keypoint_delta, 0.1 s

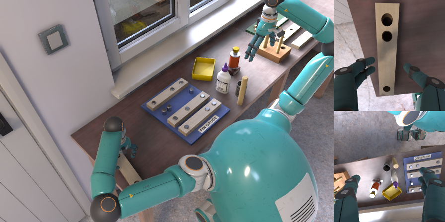R 364 756 991, 0 100 0, -80 0 -60, 126, tips 0 -75 146, 12 74 147, -12 74 147. L -229 1032 636, 0 100 0, 83 0 55, 62, tips 0 40 145, 12 -39 146, -12 -39 146. Base. Camera 1095, -4 75 66, 100 5 0

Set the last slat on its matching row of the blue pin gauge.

R500500500 L496504496498501502501499497t500500500i500500500m500500500 B500500500
